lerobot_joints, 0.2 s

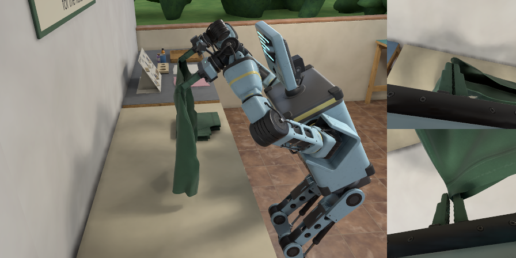R joints 155 31 -76 87 73 -92 -127, 593 -167 1345, 82 0 -57, -1 100 0, 9. L joints 147 31 -64 89 66 -100 51, 588 182 1344, 82 1 -57, 1 -100 0, 2. Torso joints 380. Base. Camera 599 1358 1764, -3 -89 -46, -100 5 -3
{"right_j1.pos": 154.7, "right_j2.pos": 30.8, "right_j3.pos": -76.3, "right_j4.pos": 86.8, "right_j5.pos": 73.4, "right_j6.pos": -92.3, "right_j7.pos": -126.7, "right_grip.pos": 8, "left_j1.pos": 146.6, "left_j2.pos": 30.6, "left_j3.pos": -63.6, "left_j4.pos": 88.8, "left_j5.pos": 65.6, "left_j6.pos": -100.5, "left_j7.pos": 50.6, "left_grip.pos": 2, "t1.pos": 380.2, "forward.pos": 0.0, "left.pos": 0.0, "turn_left.pos": 0.0}

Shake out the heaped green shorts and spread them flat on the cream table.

{"right_j1.pos": 154.8, "right_j2.pos": 30.9, "right_j3.pos": -76.2, "right_j4.pos": 86.8, "right_j5.pos": 73.4, "right_j6.pos": -92.3, "right_j7.pos": -126.7, "right_grip.pos": 5, "left_j1.pos": 146.6, "left_j2.pos": 30.6, "left_j3.pos": -63.6, "left_j4.pos": 88.9, "left_j5.pos": 65.5, "left_j6.pos": -100.5, "left_j7.pos": 50.7, "left_grip.pos": 0, "t1.pos": 380.2, "forward.pos": 0.0, "left.pos": 0.0, "turn_left.pos": 0.0}
